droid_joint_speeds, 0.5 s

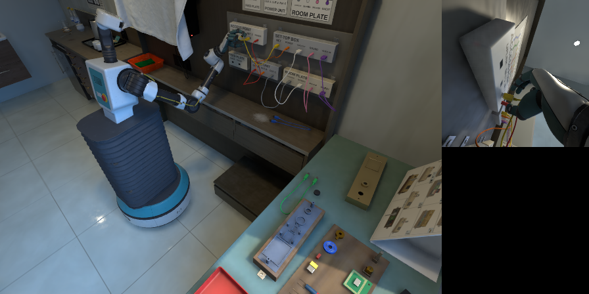R joints 53 14 83 -99 -51 71, 622 -427 1171, 40 -92 -1, 0 -1 100, 31, tips 15 24 124, 24 69 125, 6 70 125, -10 40 66, -21 39 59. Torso joints 203. Base. Camera -471 -1239 1643, 52 51 -68, 65 -76 -7

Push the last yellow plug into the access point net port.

[0.01, 0.03, -0.02, 0.01, 0.00, 0.02, 0.71, 0.000, 0.006, 0.000, -0.001, -0.003, 0.000, 0.000, -0.006, 0.001, 0.000, 0.000, 0.000, 0.000, 0.000, 0.000, 0.000, 0.000, 0.000, 0.000]
